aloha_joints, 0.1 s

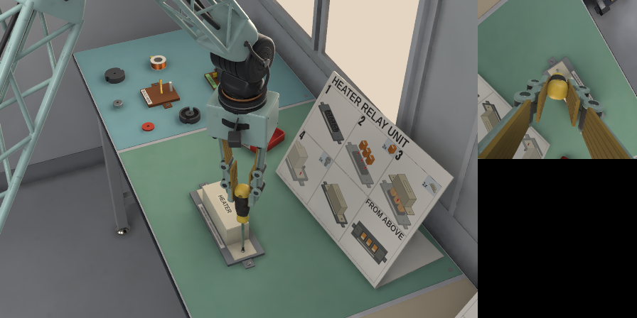R joints 61 34 109 0 37 161, 378 -634 203, 0 0 -100, 67 75 0, 31. Torso joints 151. Base. Camera -566 -240 1206, 69 -28 -67, -38 -93 0
[1.068, 0.598, 1.897, -0.002, 0.643, 2.804, 0.18, 0.151, 0.000, 0.000, 0.000]

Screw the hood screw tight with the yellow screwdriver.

[1.067, 0.599, 1.895, -0.005, 0.645, 2.847, 0.00, 0.151, 0.000, 0.000, 0.000]
